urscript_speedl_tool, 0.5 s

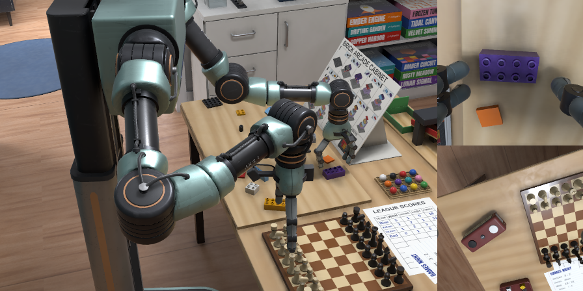R 115 782 930, 0 100 0, 0 0 100, 126, tips 0 -75 146, 12 74 147, -12 74 147. L 325 1039 1513, 0 100 0, -94 0 -33, 73, tips 0 46 146, 12 -44 147, -12 -44 146. Base. Camera 1107, -2 54 84, 100 3 0

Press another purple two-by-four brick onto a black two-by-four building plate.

speedl(in_tool([0.000, 0.000, 0.000, 0.00, 0.00, 0.00]), a=5) # right
rq_move(0) # right
set_thumb([0.000, 0.000, 0.000]) # right
set_index([0.000, 0.000, 0.000]) # right
set_middle([0.000, 0.000, 0.000]) # right
speedl(in_tool([0.001, -0.003, 0.044, -0.02, 0.01, 0.02]), a=5) # left
rq_move(107) # left
set_thumb([0.000, 0.000, 0.000]) # left
set_index([0.000, 0.000, 0.000]) # left
set_middle([0.000, 0.000, 0.000]) # left
set_base([0.000, 0.000, 0.000])
